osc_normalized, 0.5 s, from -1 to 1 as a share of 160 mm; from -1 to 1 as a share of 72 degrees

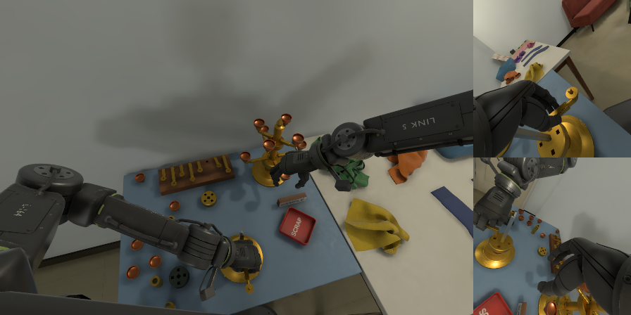R 433 -100 288, -1 0 -100, 15 99 0, 40, tips 13 13 104, 20 66 106, 5 66 105, -9 34 56, -18 33 50. L 244 -7 164, -5 -1 -100, -23 97 1, 8, tips 12 -29 104, 20 -49 105, 6 -49 105, -8 -36 47, -18 -35 43. Base. Head 5 53. Camera 128 7 793, 60 5 -80, 9 -100 0

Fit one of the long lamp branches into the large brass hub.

[0.001, -0.003, 0.000, 0.000, 0.000, 0.000, 0.01, 0.000, 0.000, 0.000, 0.000, 0.000, 0.000, 0.000, 0.000, 0.000, 0.000, 0.000, 0.000, 0.000, 0.000, 0.000, 0.000, 0.001, -0.068, 0.000, 0.000, 0.000, 1.00, 0.000, 0.000, 0.000, 0.000, 0.000, 0.000, 0.000, 0.000, 0.000, 0.000, 0.000, 0.000, 0.000, 0.000, 0.000, 0.000, 0.000, 0.000, 0.000, 0.000]
